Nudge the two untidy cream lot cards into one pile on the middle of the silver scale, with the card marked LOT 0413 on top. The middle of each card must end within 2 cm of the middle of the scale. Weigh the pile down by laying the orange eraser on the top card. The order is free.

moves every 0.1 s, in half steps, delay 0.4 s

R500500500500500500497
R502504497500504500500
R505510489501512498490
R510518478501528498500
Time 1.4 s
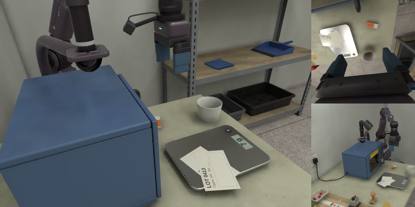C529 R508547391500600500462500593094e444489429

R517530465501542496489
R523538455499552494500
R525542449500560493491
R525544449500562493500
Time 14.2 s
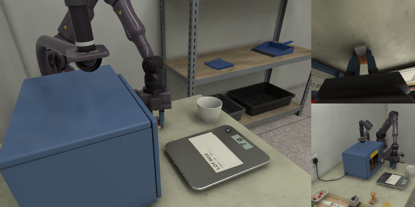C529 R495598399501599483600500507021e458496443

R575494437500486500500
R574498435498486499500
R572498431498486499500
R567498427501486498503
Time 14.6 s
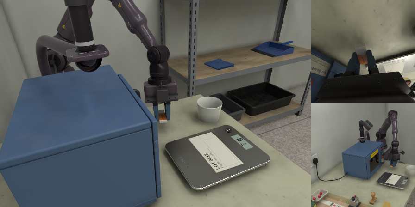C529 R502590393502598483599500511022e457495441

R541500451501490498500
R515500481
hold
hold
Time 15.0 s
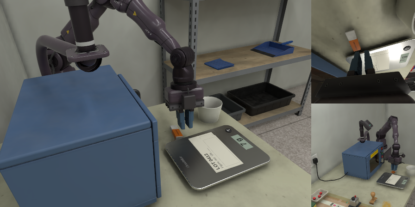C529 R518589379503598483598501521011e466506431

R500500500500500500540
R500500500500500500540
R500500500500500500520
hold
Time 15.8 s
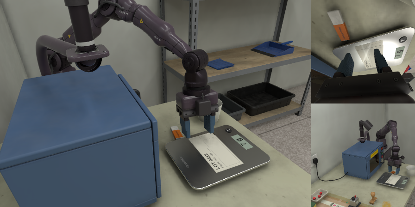C529 R523588373504599484597500526055e468512426

R472498522500502500500
R456510535
R449518542500504500500
R450520541
R466518528499502502500
R484516513
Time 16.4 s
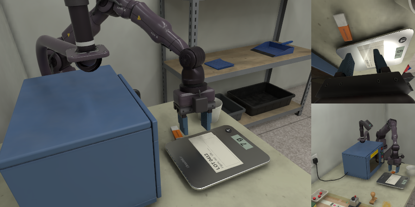C529 R521587375505599484597500525052e467508428

R494510505
hold
hold
hold
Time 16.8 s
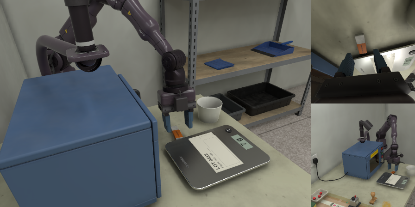C529 R511591383504598483597500523052e462502434

R500506500500500500495
R500514500500500500489
R499524502
R501530503500498500497
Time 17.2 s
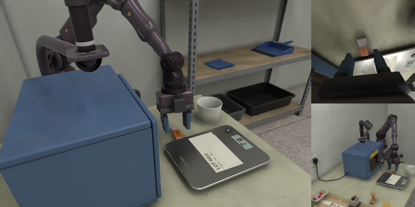C529 R510592383504598483597500523052e463502434

R501526503
R499518502
R499508502
hold
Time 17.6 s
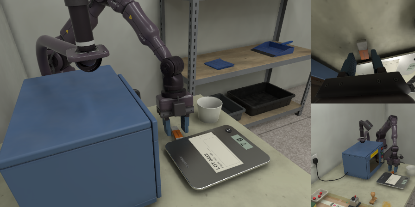C529 R510596384504598483597500523038e464503433

R500504500500500500476
hold
hold
hold
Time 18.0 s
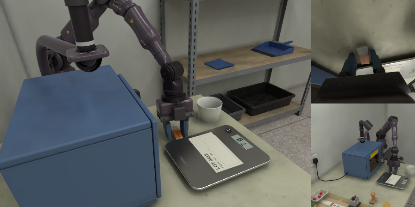C529 R510599384504598483597500524038e465505433

hold
R500504500500500500490
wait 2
R500492500
R501478498
R512458486
R528448471500496500500
R546460451500494500500
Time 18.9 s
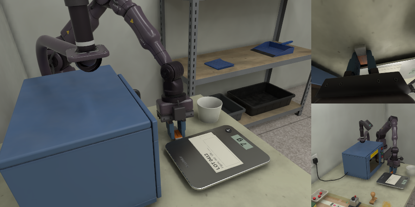C529 R510599384504598483597500524021e465505433

R562482436500492500500
R570494427500490500500
R570498427498492499500
R559510439499492497500
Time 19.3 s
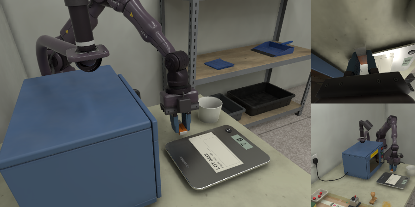C529 R514590380504598483597500526021e464503432

R545522453499494497500
R525528474
R511526491500498500500
R503516499
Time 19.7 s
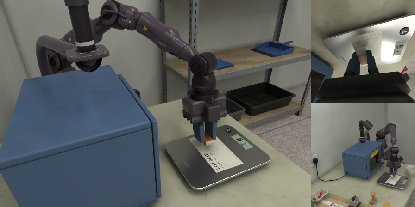C529 R529589365505599484595501531021e470518421

hold
hold
R500500500500500500515
hold
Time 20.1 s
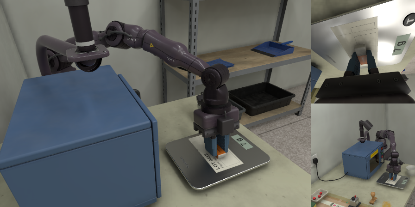C529 R533594360506599484594500534021e473530414

hold
hold
hold
R499490502
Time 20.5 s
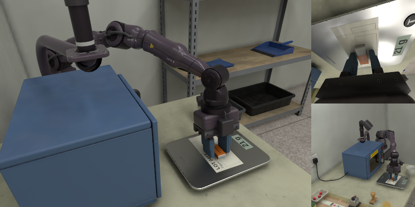C529 R533594360506598484594500534036e473530414

R499476502500500500515
R498456506
R498438511500500500524
R494432515
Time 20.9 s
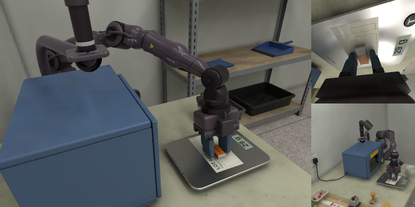C529 R533594360506598484594500534036e473530414

R490436518500500500509
R493452514
R496472509
R498488506
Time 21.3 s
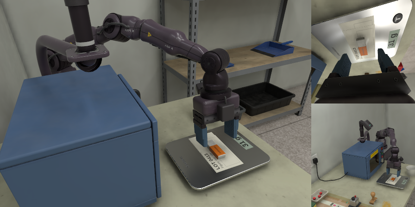C529 R533583361506598484594500534072e472525415

hold
hold
hold
hold
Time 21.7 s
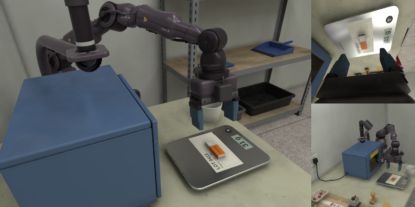C529 R531574364506598484594500534080e470518418

hold
hold
hold
hold
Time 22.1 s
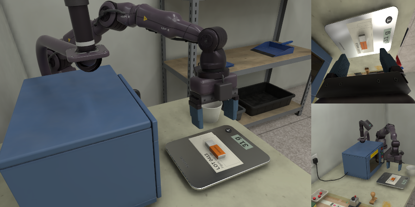C529 R531574364506598484594500534080e469518418

hold
hold
hold
hold
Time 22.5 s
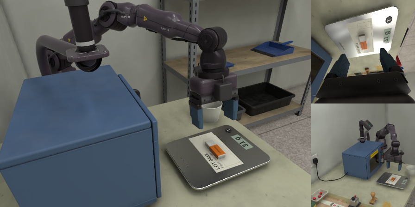C529 R531574364506598484594500534080e469518418

done
